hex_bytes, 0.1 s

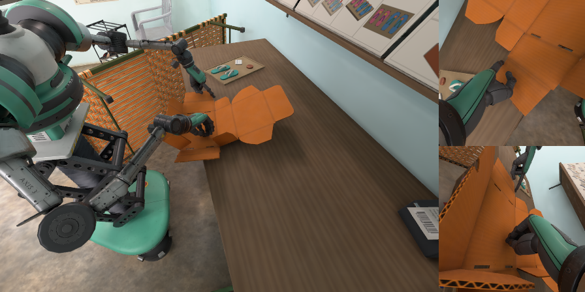R -84 551 550, 41 91 6, 20 -16 97, 0, tips 12 48 121, 21 47 124, 3 49 124, -12 51 122, -28 53 109. L -148 560 864, -28 96 6, -93 -28 22, 0, tips 39 -84 86, 29 -146 94, 5 -40 64, -10 -37 59, -21 -38 54. Base. Camera 1369, -3 75 66, 100 4 0

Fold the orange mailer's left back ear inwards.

800800800800800800FFF8008008008008008008008008008008008008008008008208528157F38097B0FFF8008008007E581280A800800800800800800800800800800800800
